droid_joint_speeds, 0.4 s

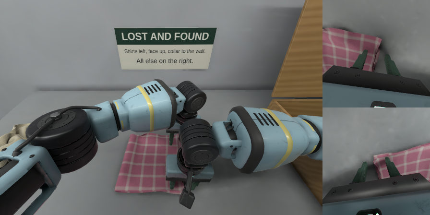R joints 113 28 -94 118 80 -83 92, 404 -62 18, 0 6 -100, 2 100 6, 50. L joints 111 -7 -88 57 79 -91 -118, 557 -67 20, 0 6 -100, -3 -100 -6, 50. Torso joints 363. Base. Head 0 40. Camera 215 0 474, 77 0 -64, 0 -100 0

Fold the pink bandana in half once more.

[-0.03, 0.00, -0.02, -0.02, -0.04, 0.02, -0.01, 0.54, -0.03, -0.01, -0.01, -0.03, -0.02, 0.03, -0.02, 0.54, 0.000, 0.000, 0.000, 0.000, 0.00, 0.00]
